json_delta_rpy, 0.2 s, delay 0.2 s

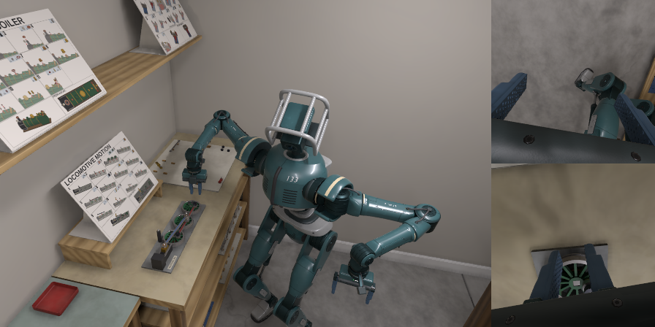R 240 -415 68, 0 0 -100, -63 77 0, 29. L 189 420 33, 0 0 -100, 42 -91 0, 110. Base. Camera 1050 703 1107, -61 -59 -54, -71 71 2

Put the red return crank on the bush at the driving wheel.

{"base": {"forward": -20.7, "left": -1.5, "turn_left": -2.7}}
